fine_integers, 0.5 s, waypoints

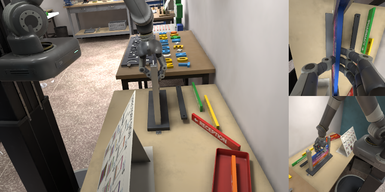R 454 250 193, 12 2 -99, 98 13 12, 6, tips 0 -15 175, 30 14 178, 0 14 177, -30 14 177. Base. Camera 607 -716 623, -19 86 -48, 98 17 -9
45449,25035,19336,20203,23033,1459,579,0,-1490,17456,3034,1413,17765,0,1419,17727,-3034,1411,17744,0,0,0

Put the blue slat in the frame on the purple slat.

45449,25035,18936,20195,23043,1554,1398,0,-1995,17504,3034,1893,17811,0,1902,17759,-3034,1882,17785,50,2,0
